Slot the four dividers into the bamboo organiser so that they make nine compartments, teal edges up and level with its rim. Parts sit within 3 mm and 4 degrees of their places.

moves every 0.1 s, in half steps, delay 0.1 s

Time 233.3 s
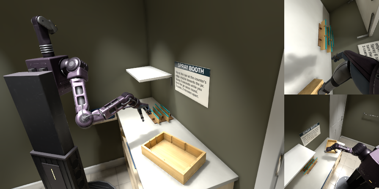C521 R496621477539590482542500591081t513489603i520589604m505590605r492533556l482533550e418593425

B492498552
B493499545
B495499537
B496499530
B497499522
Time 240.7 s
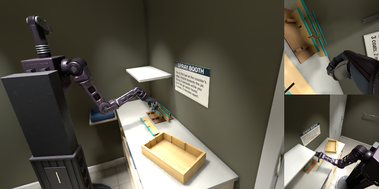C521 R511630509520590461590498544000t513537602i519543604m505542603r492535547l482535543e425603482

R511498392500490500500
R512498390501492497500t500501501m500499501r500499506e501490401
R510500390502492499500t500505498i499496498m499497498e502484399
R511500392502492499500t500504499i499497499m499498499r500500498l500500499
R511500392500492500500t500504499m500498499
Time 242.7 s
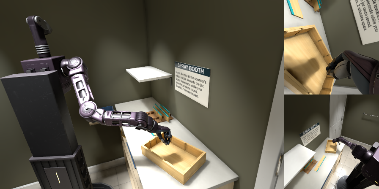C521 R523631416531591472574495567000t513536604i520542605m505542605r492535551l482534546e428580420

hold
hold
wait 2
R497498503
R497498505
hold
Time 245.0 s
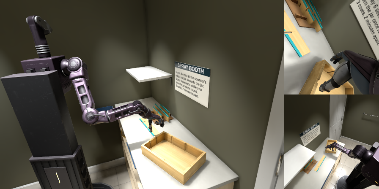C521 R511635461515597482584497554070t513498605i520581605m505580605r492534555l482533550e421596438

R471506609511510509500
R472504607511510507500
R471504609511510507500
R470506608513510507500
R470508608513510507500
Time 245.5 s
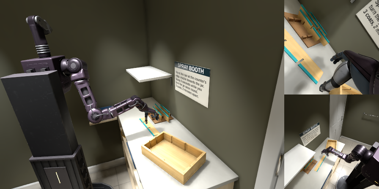C521 R504636489507599491589499546070t513498605i520581605m505580605r492534555l482533550e420603456

R471512603513508507500
R479534580508506506500
R485558553506504505500
R491558526
R496540508
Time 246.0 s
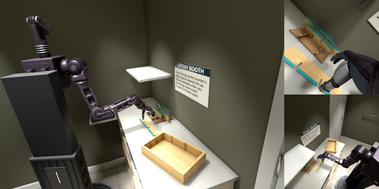C521 R498644512501600499592500540070t513498605i520581605m505580605r492534555l482533550e417606472

R498520501
R498510501
hold
hold
hold
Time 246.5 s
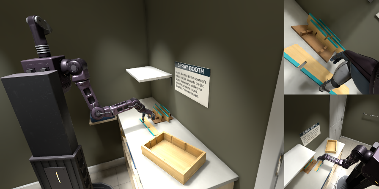C521 R498650513500600499592500540070t513498605i520581605m505580605r492534555l482533550e417606473

R497498499
R497500499
R497514499502502499500
R497528499
R497536499
R498540501
R498534501
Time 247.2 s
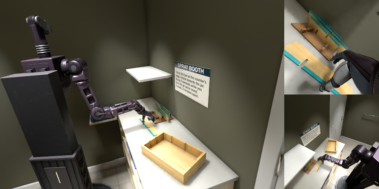C521 R498655512500600500592499539070t513498605i520581605m505580605r492534555l482533550e416606473

R498524501t500504500i500494500m500495500
R498514501
R498508501i500494500m500495500
Rt500503500i500494500m500495500
Rt500503500i500494500m500495500
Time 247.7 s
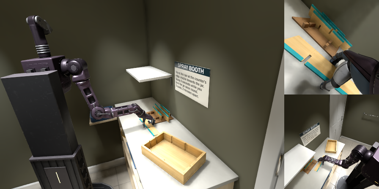C521 R498661512501600500592499539061t513502605i520575605m505575605r492534555l482533550e417606473

Rt500503500i500494500m500495500
Rt500503500i500495500m500495500
Rt500504500i500499500m500495500
Rt500499500m500495500
R498502501t500503500i500498500m500499500
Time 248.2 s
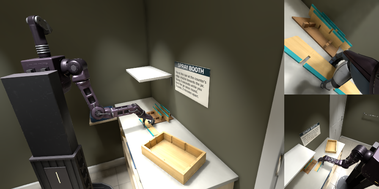C521 R498661512501600500592499539053t513503605i520569605m505568605r492534555l482533550e417606473

R499502498t500510500i499495500m500497499r500500499l501500499
Rt501517500i499492500m500495499r500500497l501500498
Rm500494499
Rt500517499i500492499m500493499r500500498l500500498
Rt500516499r500500498l500500498
R498502501r500500498
R498496501r500500498l500500498
R498482501
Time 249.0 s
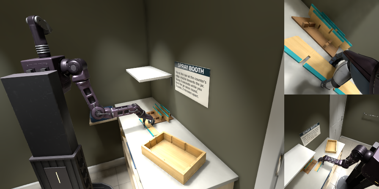C521 R498661512501600500592499539050t513505605i520567605m505568605r492533551l482533546e417606473

R499456503r500500498l500501498
R499430503500498500500t501512498i499493499m500492499
R499410503t501510498i499491499m500491499r500501498e502500499
R498408501t499501501i500498501m500498501r499500507l500499506
R498440501t499499501i501499501m500498501
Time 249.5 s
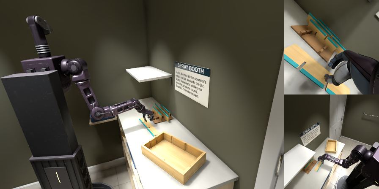C521 R498648512501600500592499540021t514523603i519556604m505557604r492534549l482534544e416606472

R498476501t499500501i501499501m500498501
Rt500503500i500496500m500496500
Rt500504500i500496500m500496500
Rt500504500i500496500m500496500
Rt500504500i500496500m500496500
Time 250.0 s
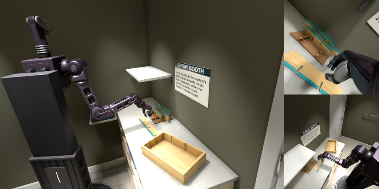C521 R498640512500600500592499540015t513525604i520552605m505553605r491533556l482533550e417606472

Rt500504500i500496500m500496500
Rt500504500i500495500m500496500
Rt500504500i500495500m500496500
Rt500504500i500495500m500496500
Rt500499500i500500501m501502500
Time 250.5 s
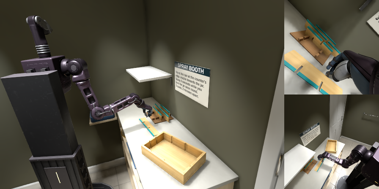C521 R498640512500600500592499540002t513531604i520546605m505546605r491533556l482533550e417606472

R498504501t500483500i500515500m500518500
R496512501t500471500i501527500m500530500
R496520499t500471500i501530499m500525501
R496524499i500522499m500518500
R497524499i499511499
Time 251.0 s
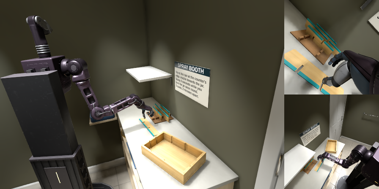C521 R498643512500600500592499540050t513508605i521569606m505571606r491533556l482533550e417606472

R497526499
R498526501
R496524501
R496522501
R498522501
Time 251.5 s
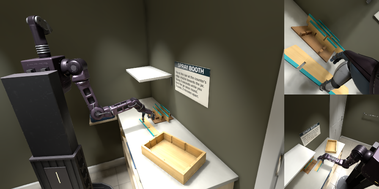C521 R497649512500600500592500540068t513499605i520579605m505580605r491533556l482533550e416606472

R497522499
R497518499
R498516501
R498514501
R498512501
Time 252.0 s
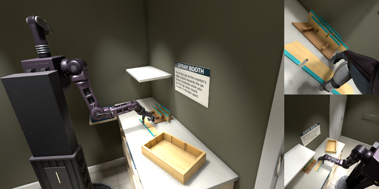C521 R497655512500600500592500540068t513499605i520579605m505580605r491533556l482533550e416606472

R498508501
R498506501
hold
hold
hold
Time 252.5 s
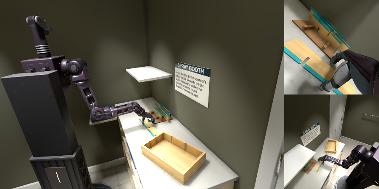C521 R497657512500600500592499540068t513499605i520579605m505580605r491533556l482533550e416606473

R498500501
R498508501
R498512501
R498510501498500501500
R498506501
R498504501
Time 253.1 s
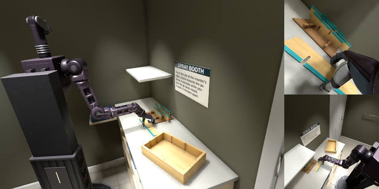C521 R497659512500600500592500540068t513499605i520579605m505580605r491533556l482533550e416606473

R498504501
R498504501
hold
R498502501
R498504501
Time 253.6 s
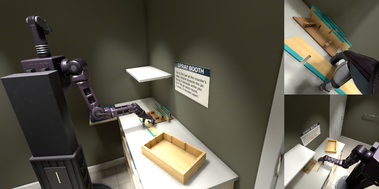C521 R497660512500600500592500540068t513499605i520579605m505580605r491533556l482533550e417606473

R498504501
R498502501
R498504501
hold
R498504501
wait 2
Rt500505500i500495500m500495500
hold
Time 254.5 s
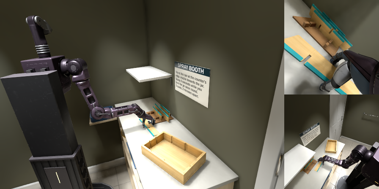C521 R497661512501600500592499540068t513499605i520579605m505579605r491533556l482533550e417606473

Rt500505500i500495500m500495500
Rt500505500i500495500m500495500
Rt500505500i500495500m500495500
Rt500505500i500495500m500495500
Rt500505500i500495500m500495500
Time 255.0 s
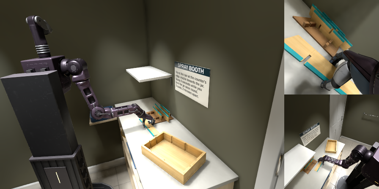C521 R497661512501600500592500540056t513505604i520572605m505574605r491533556l482533550e417606473

Rt500505500i500495500m500495500
R496502499t500501500i500499500m500495500
Rt500503500i500499500m500499500
Rt500510500i499496500m500497500r500501498l500500499
Rt500516499i499493499m500495499r500500497l501500498
Rt501517499i499491500m500493499
R498504501m500492499r500500498l501500498
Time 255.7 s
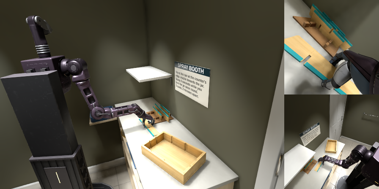C521 R497661512500600500592500540051t513507604i520570605m505570605r491534554l482533549e417606473

Rt501516499i500491500r500500498l501500498
Rr500500498
Rt501517498r500500498l500500498
hold
R498500501r500500498l500500498
R498494501
R498488501r500501498l500501498
R496482499t501514499
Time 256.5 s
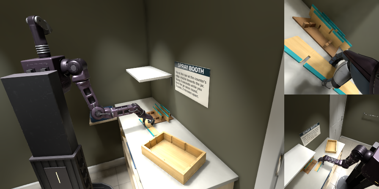C521 R497660512500600500592500540042t513513604i520566605m505567605r492533549l482533544e417606473

R498474501i499495499m500494499
R498464501t501511499i499494499m500493499r500501499l500501500
R498452501t501513498
R498444501t501514498i500494499m500493499r500501499
R498436501
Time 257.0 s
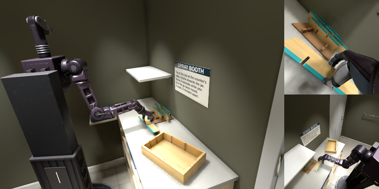C521 R497651512500600500592500540041t512513604i520565605m505567605r492535548l482535543e416606472

R498436501
R500440500
R500450500
R498462501
R498476501
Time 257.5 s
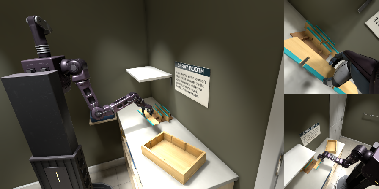C521 R497637512500600500592500540040t512513605i520565605m506567605r492535547l482535543e417606472

R498488501
hold
hold
hold
B497499498
B490497495
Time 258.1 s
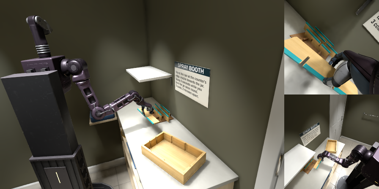C521 R497635512500600500592500540040t512513605i520565605m506567605r492535547l482535543e418605472

B481494492
B472492488
B464489484
B457487480
B451486477
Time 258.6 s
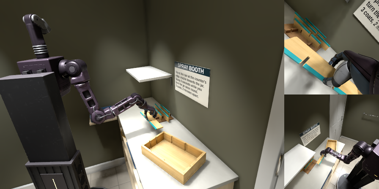C521 R504635492500600499593500536040t512513605i520565605m506567605r492535547l482535543e422605458

B445485475
B442484474
B438483472
B436482470
B435482470
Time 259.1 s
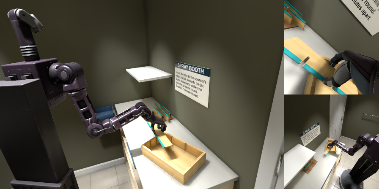C521 R515635445500600499596500526040t512513605i520565605m506567605r492535547l482535543e430605421

B436482471
B437482471
B440483472
B445484474
B448485476
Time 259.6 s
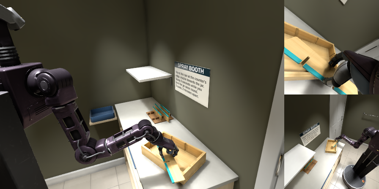C521 R522635393500600500599500516040t512513605i520565605m506567605r492535547l482535543e435605379

B454487479
B461489483
B469491486
B477493489
B485495493
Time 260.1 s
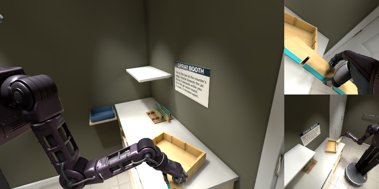C521 R523635360500600500600500509040t512513605i520565605m506567605r492535547l482535543e435605350

hold
R499498504
hold
hold
hold
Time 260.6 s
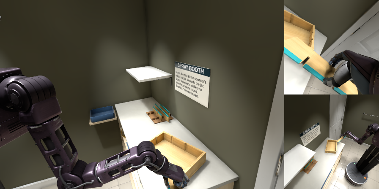C521 R523635357500600499600500508040t512513605i520565605m506567605r492535547l482535543e435605345

hold
hold
hold
hold
R494498514500496500500
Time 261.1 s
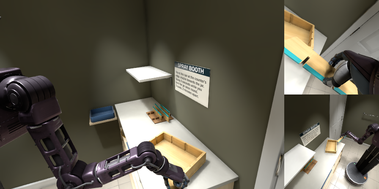C521 R523635357500600500600500508040t512513605i520565605m506567605r492535547l482535543e435605345

R490498530500490500500
R484496557500482500500e499500498
R479496582500474500500e507496475
R476496593499470498500e517490459
R474496598500468500500e522490470
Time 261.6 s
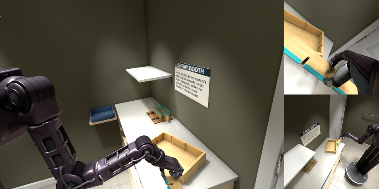C521 R520634370500600499597500522040t512513605i520565605m506567605r492535547l482535543e435605343

R472496601502468499500e520496498
R472496601502468499500
R473496603500468500500
R472496601500468500500
R473498596500468500500
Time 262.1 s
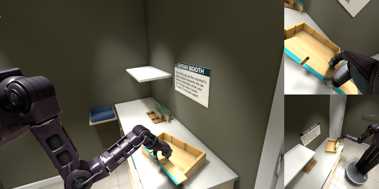C521 R514634395501600499587500549040t512513605i520565605m506567605r492535547l482535543e440604344

R477500587502470499500
R483506562502480499500
R490514535502488499500
R494512514
R495506506
